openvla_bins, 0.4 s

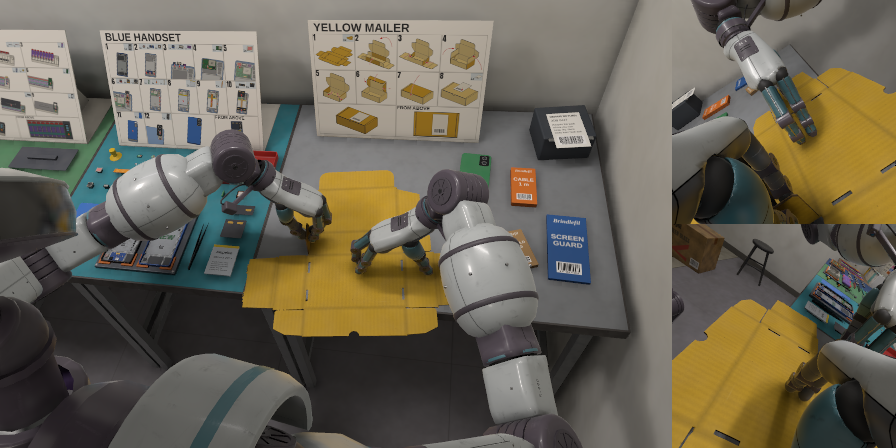R 122 91 1130, 9 60 79, -99 -4 15, 119, tips 22 -14 152, 30 130 154, 6 130 155. L -63 19 1170, 10 60 79, -99 1 11, 1, tips 22 -47 153, 30 -68 155, 7 -68 154. Base. Camera 986, -10 -60 -79

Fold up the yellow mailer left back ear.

129 132 134 128 128 128 255 128 128 128 128 128 128 128 128 128 120 120 94 127 126 110 35 128 136 128 128 119 128 128 120 128 128 128 128
